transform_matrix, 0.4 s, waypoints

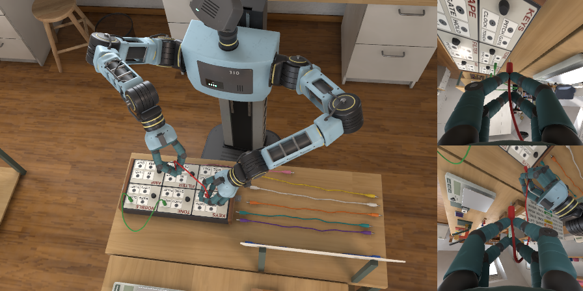R 551 -22 381, 49 43 -76, -66 75 1, 2, tips 19 -6 131, 19 12 131, -19 5 131, -19 -6 131. L 539 44 180, 32 -63 -71, 87 48 -4, 0, tips 19 7 131, 19 -9 132, -19 -5 130, -19 6 130. Base. Camera 965 296 1383, -45 -19 -87, -26 96 -8
right matrix: -0.575 -0.659 0.485 0.551 -0.496 0.752 0.433 -0.022 -0.650 0.008 -0.760 0.381; gripper: 0.002; thumb: 0.019 -0.006 0.131; index: 0.019 0.012 0.131; middle: -0.019 0.005 0.131; ring: -0.019 -0.006 0.131
left matrix: -0.366 0.874 0.318 0.539 0.604 0.483 -0.634 0.044 -0.708 -0.040 -0.705 0.180; gripper: 0.000; thumb: 0.019 0.007 0.131; index: 0.019 -0.009 0.132; middle: -0.019 -0.005 0.130; ring: -0.019 0.006 0.130
base: 0.000 0.000 0.000

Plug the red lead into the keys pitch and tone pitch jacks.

right matrix: -0.709 -0.362 0.605 0.553 -0.270 0.932 0.241 -0.047 -0.652 0.008 -0.758 0.312; gripper: 0.000; thumb: 0.019 0.003 0.127; index: 0.019 -0.002 0.125; middle: -0.019 -0.006 0.125; ring: -0.019 0.005 0.125
left matrix: -0.542 0.743 0.393 0.537 0.592 0.670 -0.448 0.040 -0.596 -0.010 -0.803 0.151; gripper: 0.001; thumb: 0.019 -0.003 0.126; index: 0.019 0.006 0.124; middle: -0.019 0.007 0.124; ring: -0.019 -0.005 0.125
